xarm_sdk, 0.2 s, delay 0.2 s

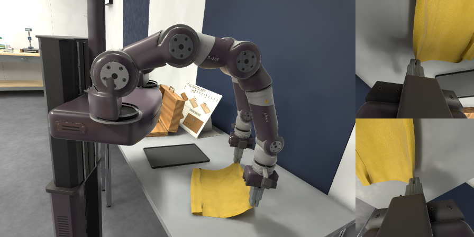R 501 -97 72, 0 0 -100, 100 1 0, 3. L 501 176 73, 0 0 -100, -100 1 0, 3. Base. Camera 225 -722 562, -1 94 -34, 99 4 9
right.set_servo_cartesian([501.2, -97.0, 72.4, -179.7, -0.1, 90.5])
right.set_gripper_position(28)
left.set_servo_cartesian([501.1, 176.2, 73.0, -179.8, 0.0, -90.3])
left.set_gripper_position(27)
base.move(0.0, 0.0, 0.0)

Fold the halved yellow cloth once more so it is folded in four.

right.set_servo_cartesian([508.5, -101.8, 177.8, -179.4, 0.0, 90.5])
right.set_gripper_position(54)
left.set_servo_cartesian([509.3, 166.8, 178.8, -180.1, 0.0, -90.3])
left.set_gripper_position(52)
base.move(0.0, -0.1, 0.0)
